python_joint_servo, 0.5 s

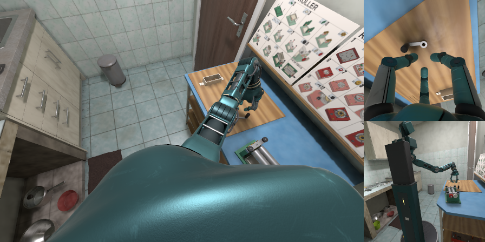R joints 51 55 50 -42 -105 -94, 374 -473 102, 0 0 -100, 85 53 0, 32, tips 0 -25 153, 21 12 152, -21 12 152. Torso joints 656. Base. Camera 91 -22 712, 45 -16 -88, -34 -94 0
arm.servo_j([0.888, 0.953, 0.870, -0.727, -1.840, -1.643])
arm.gripper.move(0.032)
arm.move_thumb(0.000, -0.025, 0.153)
arm.move_index(0.021, 0.012, 0.152)
arm.move_middle(-0.021, 0.012, 0.152)
torso.move(0.656)
base.move(0.000, 0.000, 0.000)

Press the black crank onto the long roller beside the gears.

arm.servo_j([0.898, 0.912, 0.906, -0.721, -1.835, -1.643])
arm.move_thumb(0.000, -0.024, 0.153)
arm.move_index(0.021, 0.012, 0.153)
arm.move_middle(-0.022, 0.012, 0.153)
